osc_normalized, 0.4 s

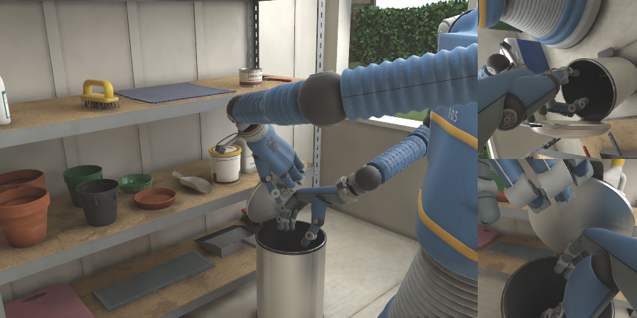R 485 -353 364, 43 21 -88, 66 -73 15, 85, tips 27 19 198, 37 131 199, 7 130 200, -22 129 194. L 583 -363 564, 20 -73 -66, 89 -15 43, 0, tips 106 -152 127, 41 -130 167, 9 -135 177, -24 -126 169. Camera 524 1025 1068, 10 -95 -30, -99 -10 -3

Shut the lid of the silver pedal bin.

[-0.009, 0.005, 0.023, 0.000, 0.000, 0.000, -0.16, 0.002, -0.024, -0.003, -0.001, 0.021, -0.001, 0.000, 0.024, 0.000, 0.000, 0.024, 0.000, 0.000, 0.000, 0.000, 0.000, 0.000, 0.000, 1.00, 0.000, 0.000, 0.000, 0.000, 0.000, 0.000, 0.000, 0.000, 0.000, 0.000, 0.000, 0.000]
